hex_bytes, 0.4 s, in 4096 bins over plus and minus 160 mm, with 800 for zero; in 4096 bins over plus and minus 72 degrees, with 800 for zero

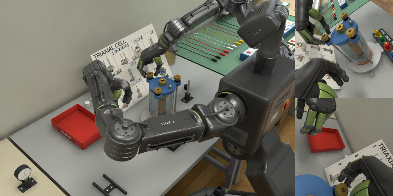R 17 738 1107, 1 100 2, -100 1 0, 30, tips 14 23 124, 24 69 125, 5 68 125, -10 42 56, -22 41 51. L -91 763 936, 2 100 -2, -54 -1 -84, 38, tips 15 -20 124, 24 -73 125, 6 -74 126, -9 -40 66, -21 -39 59. Base. Camera 965, 0 62 79, 100 -1 0

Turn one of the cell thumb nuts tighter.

81281880280582B404AC580F8028017F381680080780E8008017F68528067E683F7FC7FD80180080080098E800800800800800800800800800800800800800800800800800800
